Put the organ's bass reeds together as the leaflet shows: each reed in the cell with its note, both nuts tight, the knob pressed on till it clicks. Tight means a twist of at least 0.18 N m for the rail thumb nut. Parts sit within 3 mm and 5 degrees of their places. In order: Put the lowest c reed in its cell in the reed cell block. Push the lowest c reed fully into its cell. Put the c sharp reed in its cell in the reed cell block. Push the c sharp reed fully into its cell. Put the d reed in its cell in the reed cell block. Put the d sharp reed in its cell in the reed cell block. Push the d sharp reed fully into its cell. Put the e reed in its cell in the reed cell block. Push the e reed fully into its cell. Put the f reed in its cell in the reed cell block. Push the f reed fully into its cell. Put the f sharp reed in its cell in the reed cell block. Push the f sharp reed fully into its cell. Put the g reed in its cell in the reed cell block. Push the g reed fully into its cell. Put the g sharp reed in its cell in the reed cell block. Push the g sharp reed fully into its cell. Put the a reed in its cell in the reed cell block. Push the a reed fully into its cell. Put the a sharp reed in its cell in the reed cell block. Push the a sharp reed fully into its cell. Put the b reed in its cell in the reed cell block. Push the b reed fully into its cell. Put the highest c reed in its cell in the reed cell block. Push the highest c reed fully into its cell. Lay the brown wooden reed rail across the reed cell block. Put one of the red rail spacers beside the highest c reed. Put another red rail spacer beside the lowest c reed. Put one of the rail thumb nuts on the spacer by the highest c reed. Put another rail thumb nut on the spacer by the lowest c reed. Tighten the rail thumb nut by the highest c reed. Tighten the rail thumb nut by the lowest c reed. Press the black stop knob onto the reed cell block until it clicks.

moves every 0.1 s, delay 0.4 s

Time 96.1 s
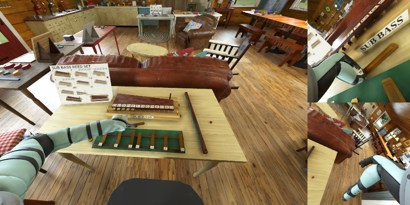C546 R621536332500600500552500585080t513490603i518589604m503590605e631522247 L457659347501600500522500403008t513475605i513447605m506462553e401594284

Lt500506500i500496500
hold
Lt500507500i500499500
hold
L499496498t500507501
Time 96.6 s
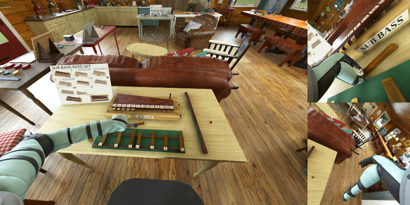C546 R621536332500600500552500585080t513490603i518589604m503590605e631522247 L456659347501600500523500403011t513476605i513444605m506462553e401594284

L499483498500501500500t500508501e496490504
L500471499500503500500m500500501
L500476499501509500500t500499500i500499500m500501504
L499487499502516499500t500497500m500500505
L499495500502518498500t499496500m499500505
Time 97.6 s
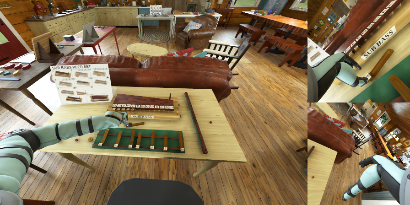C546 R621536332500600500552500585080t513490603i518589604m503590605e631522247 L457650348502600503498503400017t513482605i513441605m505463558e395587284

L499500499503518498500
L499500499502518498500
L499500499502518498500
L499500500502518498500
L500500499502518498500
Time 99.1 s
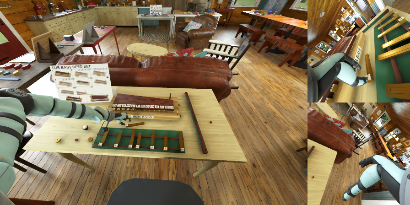C546 R621536332500600500552500585080t513490603i518589604m503590605e631522247 L457652348518598508415519451016t512481605i513441605m505463562e400556299

L500499499501503500500
hold
hold
hold
Lt500503500i500495501
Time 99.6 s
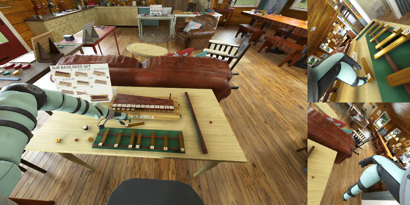C546 R621536332500600500552500585080t513490603i518589604m503590605e631522246 L457653348521598506406522474016t512481605i513441605m505463562e407555304

Lt500512501i499486501
Lt500522500i500478500
Lt500525498i500478498
Lt501519497i501483497
hold
Lt500505499
hold
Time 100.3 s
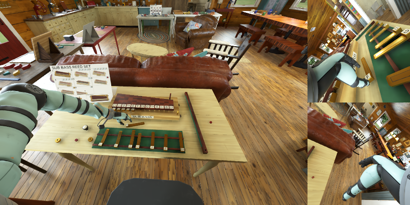C546 R621536332500600500552500585080t513490603i518589604m503590605e631522247 L457653348521598506406522474033t512491606i512428607m505463562e408555304

hold
hold
hold
hold
hold
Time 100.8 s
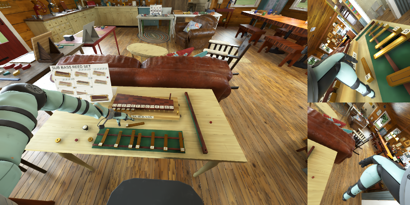C546 R621536332500600500552500585080t513490603i518589604m503590605e631522247 L457653348521598506406522474061t513511603i513411604m505463562e408555304

Lt501499500i500504501
Lt500494501i499511497
Lt501490499i500517489
Lt500488494i500515487
Lt500487488i501510490
Lt500489488i501510496
Lt500489492i501510500
Lt500489496i500505500
hold
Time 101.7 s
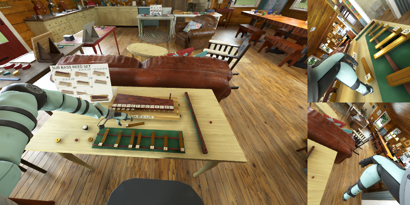C546 R621536332500600500552500585080t513490603i518589604m503590605e631522247 L457653348521598506406522474042t513501603i513429595m505463562e408555304

Lt500499499i501504499
Lt500501500i500502500
Lt500499500
Lt501497500
hold
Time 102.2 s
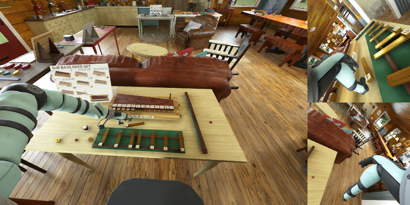C546 R621536332500600500552500585080t513490603i518589604m503590605e631522247 L457653348521598506406522474020t513484591i514439592m505463562e408555304

Li500503499
L499505499499500501500t500498500i500499500
L499515499499499504500t500499500i500499500
L499521499499498504500
L499521499
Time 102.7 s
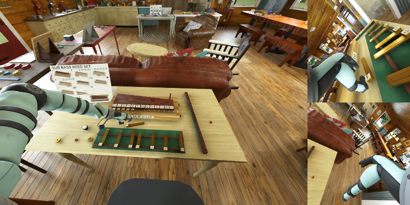C546 R621536332500600500552500585080t513490603i518589604m503590605e631522247 L457653348521598506406522474017t514482590i514442592m505463562e408555304

L500514499
L500504499501500501500
hold
L499498499t500499500i500501500
Lt500495500i500505500
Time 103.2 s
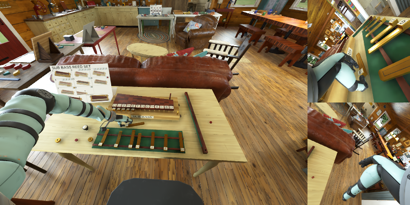C546 R621536332500600500552500585080t513490603i518589604m503590605e631522247 L456661348517598504406517472015t514480590i514441591m505463562e411562305

hold
Li500505500
Li501505500
Lt500499500i500505500
Lt500498500i500500499
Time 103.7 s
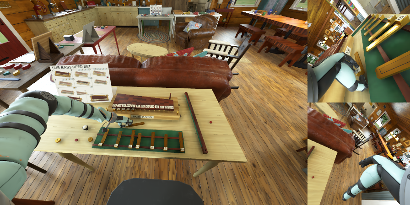C546 R621536332500600500552500585080t513490603i518589604m503590605e631522247 L456663348516599505405517472014t514479590i514442591m505463562e411563305

Lt500499500i500499500
Lt500500499i500503499
Lt501497498i501506498m500500498
Lt501495497i502508496m500500497
Li501506497
Lt501493498i501507498m500500497
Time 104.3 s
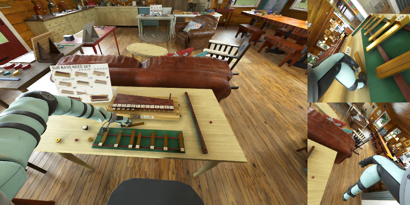C546 R621536332500600500552500585080t513490603i518589604m503590605e631522247 L456663348516599505405517472007t514474591i515447591m505463562e411563305

hold
Lm500500497
hold
L499491499
L499479499i501506496m500500498
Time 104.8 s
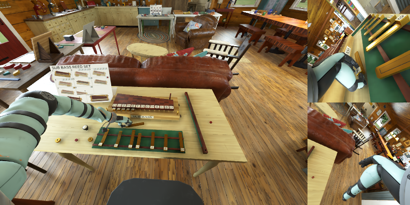C546 R621536332500600500552500585080t513490603i518589604m503590605e631522246 L456663348516599505405517472006t514475590i515450591m505463559e411563305

L500465498500499499500e487474496
L501453497500497499500e484466494
L503460495499492500500m500499498
L506476494499486500500
L508489493500482499500
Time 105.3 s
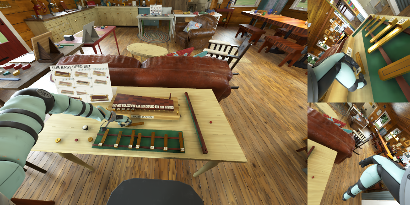C546 R621536332500600500552500585080t513490603i518589604m503590605e631522246 L456659348516599505405517472006t514475591i515450592m505463556e410559305

L508496492500482499500
L507499491500482499500
L506499491500482499500
L505499492501482500500
L506499492501481500500
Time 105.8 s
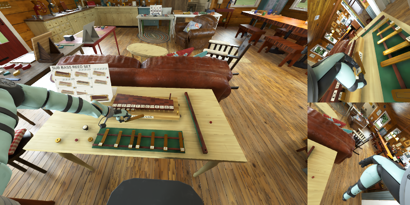C546 R621536332500600500552500585080t513490603i518589604m503590605e631522247 L459643346515599508413517454006t515475591i515450592m505462553e399549299

L507499492501481499500
L507499493501481499500
L508499493501481500500
L508499492501481500500
L508499492501482500500
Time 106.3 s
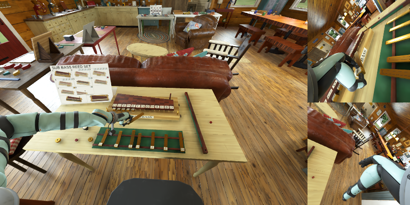C546 R621536332500600500552500585080t513490603i518589604m503590605e632522247 L463644342511599512434516427006t515475591i515450591m505462553e387570284

L508500492501482500500
L508500492501481500500
L509499492501481500500
L509500493501482500500e520524499
L508502495501484500500
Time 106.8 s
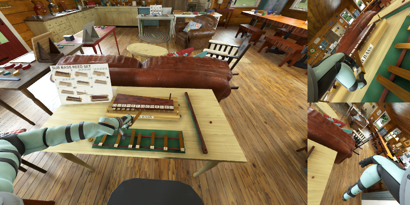C546 R621536332500600500552500585080t513490603i518589604m503590605e631522247 L466643338506599515464516408006t515475591i515450591m505462553e390585279

L506505501500488500500
L504509508500493500500
L502508509
L501504506
hold
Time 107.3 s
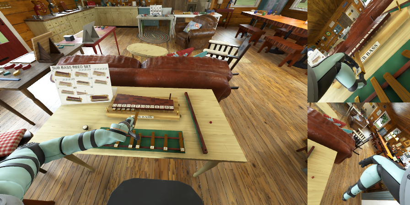C546 R621536332500600500552500585080t513490603i518589604m503590605e631522247 L470644335501599517497517401006t515475591i515450591m505462553e399599277

hold
L499500505499500500500
L500503511498499500500
L501502512
L501500511499500500500
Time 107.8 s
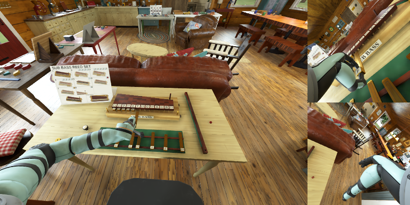C546 R621536332500600500552500585080t513490603i518589604m503590605e631522247 L471648339500599517504517401006t515475591i515450591m505462553e403602278

L500499511
L499499513e504494510
L500498520501500500500e507493513
L501498527502500500500e510493514
L501498528
